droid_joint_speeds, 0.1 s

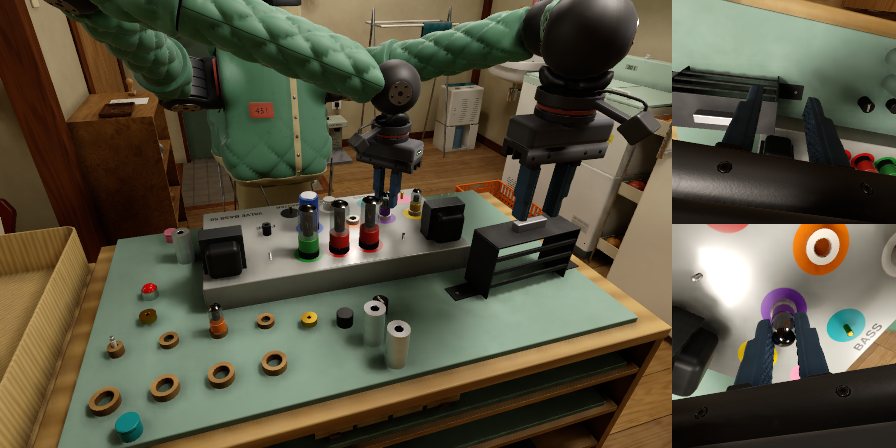R joints 122 12 -113 106 -63 68 -50, 644 142 103, 0 0 -100, -74 -67 0, 19. L joints 113 37 -105 79 108 -93 40, 909 246 209, 0 0 -100, 0 -100 0, 36. Torso joints 488. Base. Camera 1303 -129 470, -83 22 -51, 25 97 0

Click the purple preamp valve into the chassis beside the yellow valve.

[0.00, 0.01, 0.00, 0.01, 0.00, 0.00, -0.01, 0.71, 0.00, 0.00, 0.00, 0.01, 0.00, 0.00, 0.01, 0.67, 0.002, 0.000, 0.000, 0.00]
